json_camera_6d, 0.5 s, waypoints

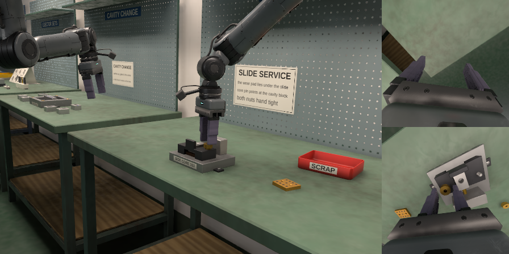R 52 35 1051, -2 98 20, -42 -19 89, 36. L -363 -133 1360, 13 95 28, -14 30 -94, 94. Base. Camera 336, 2 -98 -20
{"right": {"position": [0.052, 0.035, 1.051], "rotation": [-0.907, 0.064, -0.416, -0.421, -0.194, 0.886], "gripper": 0.036}, "left": {"position": [-0.363, -0.133, 1.360], "rotation": [0.981, -0.084, -0.173, -0.141, 0.297, -0.944], "gripper": 0.094}, "base": [0.000, 0.000, 0.000]}

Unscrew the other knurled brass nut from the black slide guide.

{"right": {"position": [0.052, 0.043, 1.053], "rotation": [-0.905, 0.064, -0.420, -0.425, -0.194, 0.884], "gripper": 0.000}, "left": {"position": [-0.363, -0.133, 1.360], "rotation": [0.981, -0.084, -0.173, -0.141, 0.297, -0.944], "gripper": 0.094}, "base": [0.000, 0.000, 0.000]}
